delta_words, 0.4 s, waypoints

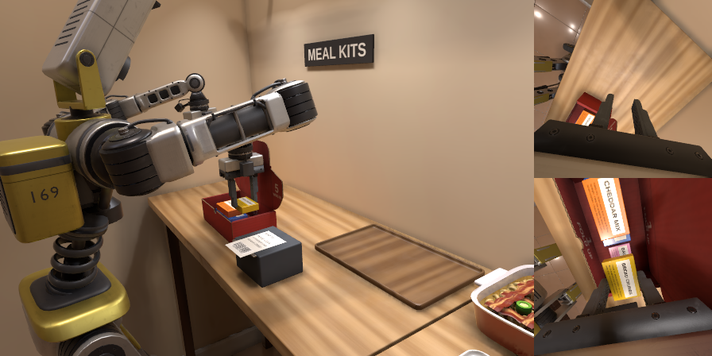R -86 346 989, 0 100 0, 88 0 47, 49. L -228 245 1295, 5 100 -1, 64 -2 77, 33. Base. Camera 1311, -2 28 96, 100 7 0

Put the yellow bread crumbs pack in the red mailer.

R left 3 down 48 away 9 tipaway 0 close 3 L right 8 up 13 away 4 tipaway 1 cw 14 tipleft 1 close 9 B500500500
